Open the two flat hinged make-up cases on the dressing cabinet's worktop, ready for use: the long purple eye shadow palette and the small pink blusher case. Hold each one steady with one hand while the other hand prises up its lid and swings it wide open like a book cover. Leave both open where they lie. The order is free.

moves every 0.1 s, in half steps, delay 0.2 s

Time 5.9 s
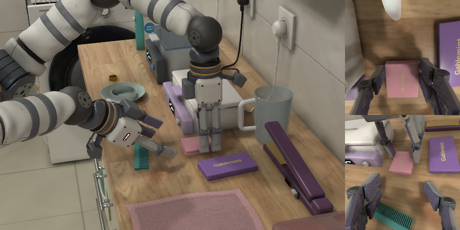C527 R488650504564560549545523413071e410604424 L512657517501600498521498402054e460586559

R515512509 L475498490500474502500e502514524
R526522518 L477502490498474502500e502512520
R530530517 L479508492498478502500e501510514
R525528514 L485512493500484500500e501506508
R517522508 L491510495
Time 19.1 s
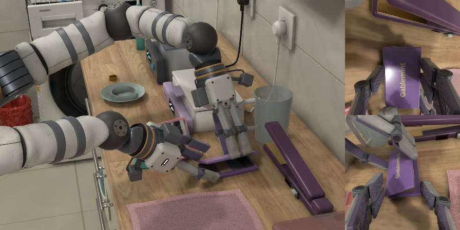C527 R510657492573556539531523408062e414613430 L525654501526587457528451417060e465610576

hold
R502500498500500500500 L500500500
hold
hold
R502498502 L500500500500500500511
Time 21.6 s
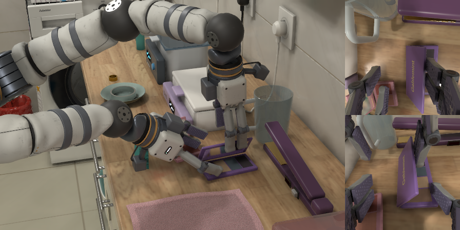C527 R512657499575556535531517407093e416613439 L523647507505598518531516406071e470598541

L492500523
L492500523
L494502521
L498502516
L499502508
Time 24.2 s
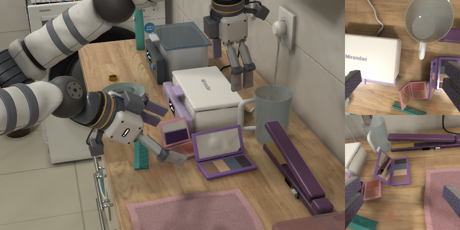C527 R495636481575556536531518407120e402596416 L525625529505598518532515406120e466591548

hold
hold
hold
hold
hold
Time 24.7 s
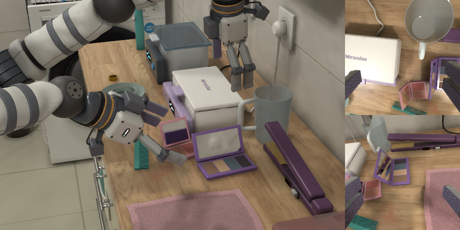C527 R495636481575556536531518407120e402596416 L525625529505598518532515406120e466591548

hold
hold
hold
hold
hold
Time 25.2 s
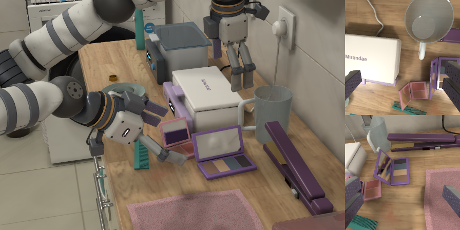C527 R495636481575556536531518407120e402596416 L525625529505598518532515406120e466591548

done
